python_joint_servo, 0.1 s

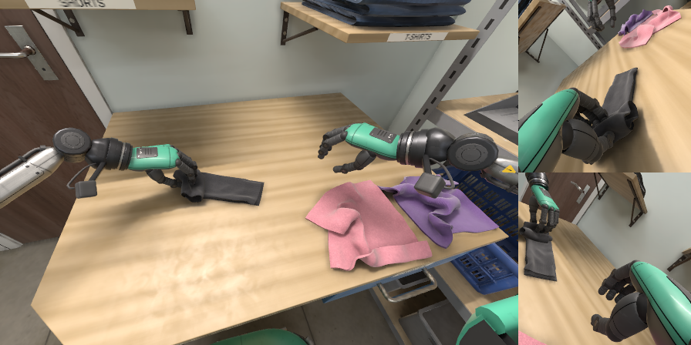R joints 129 107 -124 133 -83 29 160, 456 -262 923, 35 26 -90, 72 54 44, 30, tips 15 24 124, 21 70 125, 4 69 125, -13 71 122, -28 72 109. L joints 60 49 -54 95 107 -56 -55, 524 87 834, 5 -31 -95, -15 94 -31, 9, tips 16 -40 122, 21 -63 125, 4 -63 124, -13 -61 122, -28 -62 109. Torso joints 188. Base. Head -12 36. Camera 169 -18 1232, 66 -17 -73, -20 -98 4
right.servo_j([2.250, 1.872, -2.156, 2.313, -1.449, 0.500, 2.792])
right.gripper.move(0.030)
right.move_thumb(0.015, 0.024, 0.124)
right.move_index(0.021, 0.070, 0.125)
right.move_middle(0.004, 0.069, 0.125)
right.move_ring(-0.013, 0.071, 0.122)
right.move_little(-0.028, 0.072, 0.109)
left.servo_j([1.048, 0.853, -0.948, 1.666, 1.871, -0.986, -0.966])
left.gripper.move(0.009)
left.move_thumb(0.016, -0.040, 0.122)
left.move_index(0.021, -0.063, 0.125)
left.move_middle(0.004, -0.063, 0.124)
left.move_ring(-0.013, -0.061, 0.122)
left.move_little(-0.028, -0.062, 0.109)
torso.move(0.188)
base.move(0.000, 0.000, 0.000)
head.move(-0.211, 0.630)

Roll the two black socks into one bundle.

right.gripper.move(0.031)
right.move_index(0.021, 0.069, 0.125)
right.move_little(-0.028, 0.073, 0.109)
left.servo_j([1.177, 0.801, -1.025, 1.663, 1.737, -1.092, -0.816])
left.gripper.move(0.000)
left.move_thumb(0.017, -0.048, 0.119)
left.move_index(0.020, -0.056, 0.123)
left.move_middle(0.004, -0.062, 0.123)
left.move_ring(-0.013, -0.060, 0.122)
